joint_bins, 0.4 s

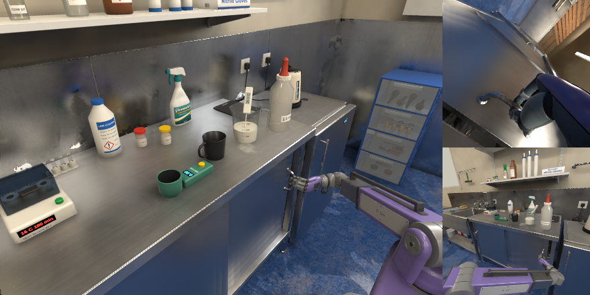R joints 46 68 130 88 -94 158, 620 -255 630, 98 21 0, -21 98 -1, 0, tips 16 45 120, 20 58 122, 3 53 124, -13 57 120, -27 58 108. Torso joints 371. Camera 165 742 1440, 59 -63 -50, -73 -68 -1

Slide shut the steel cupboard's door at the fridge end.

131 129 134 128 127 130 0 128 128 128 128 128 128 128 128 128 128 128 128 128 128 128 128
